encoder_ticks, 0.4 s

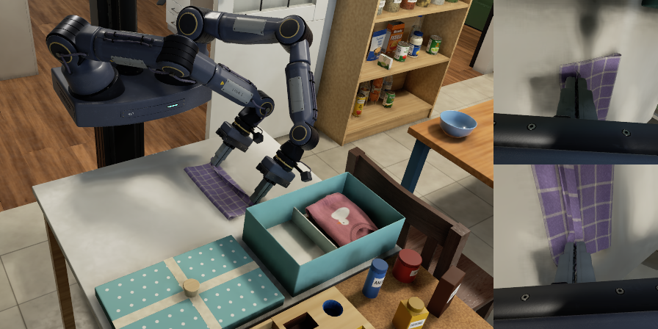R joints -37 95 26 57 -61 95 81, 380 114 26, 0 -63 -77, 0 -77 63, 2. L joints 24 71 22 68 -4 48 -13, 579 131 23, 0 -63 -78, 0 -78 63, 2. Torso joints 563. Base. Camera 1465 -562 945, -66 48 -58, 53 84 10
1631,3132,2348,2702,1359,3127,2973,2,2324,2853,2303,2826,2002,2588,1904,2,563,0,0,2048

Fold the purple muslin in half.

1625,3145,2343,2685,1360,3136,2969,2,2330,2863,2308,2815,2004,2595,1895,3,563,0,0,2048
